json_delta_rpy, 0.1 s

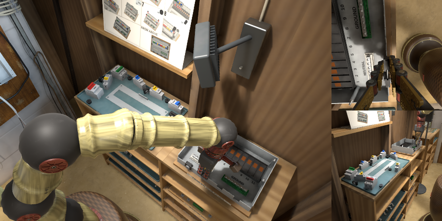R 436 -304 98, 1 5 -100, -100 9 0, 13. Base. Camera 65 -386 919, 51 35 -79, 55 -84 -1

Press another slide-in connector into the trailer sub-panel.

{"arm": {"position": {"x": -0.9, "y": -0.1, "z": -1.8}, "grip": 0.00}}
